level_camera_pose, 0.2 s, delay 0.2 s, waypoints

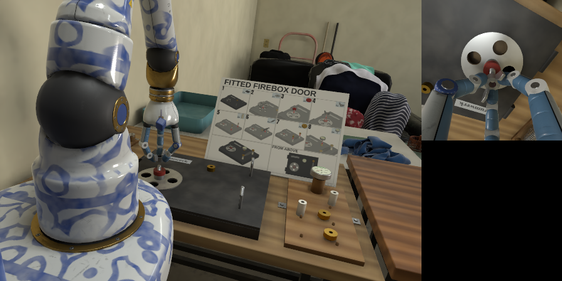R -104 325 718, 0 100 0, -93 0 37, 15, tips 0 -16 147, 15 9 146, -12 8 146. Camera 414, 3 35 93, 100 -9 0
R474581429500600500407500537015t500500500i500500500m500500500

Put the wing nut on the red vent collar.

R474584429500600500407500537001t500513493i484489490m516490490
